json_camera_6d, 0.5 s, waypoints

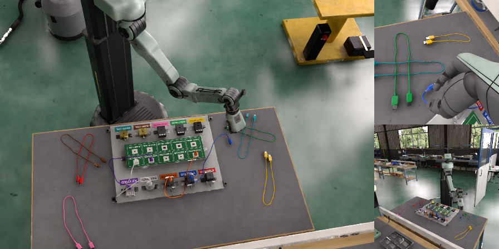R 240 0 2093, -23 17 96, 54 84 -2, 12, tips 19 34 149, 21 78 150, 8 53 90, -13 49 80. Base. Camera 2754, 8 -48 -87
{"arm": {"position": [0.240, 0.000, 2.093], "rotation": [0.809, -0.512, 0.289, 0.539, 0.842, -0.017], "gripper": 0.012, "thumb": [0.019, 0.034, 0.149], "index": [0.021, 0.078, 0.150], "middle": [0.008, 0.053, 0.090], "ring": [-0.013, 0.049, 0.080]}, "base": [0.000, 0.000, 0.000]}

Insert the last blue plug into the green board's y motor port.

{"arm": {"position": [0.234, 0.009, 2.118], "rotation": [0.996, -0.039, 0.083, 0.057, 0.972, -0.229], "gripper": 0.011, "thumb": [0.020, 0.034, 0.149], "index": [0.021, 0.078, 0.150], "middle": [0.008, 0.053, 0.090], "ring": [-0.013, 0.049, 0.080]}, "base": [0.000, 0.000, 0.000]}
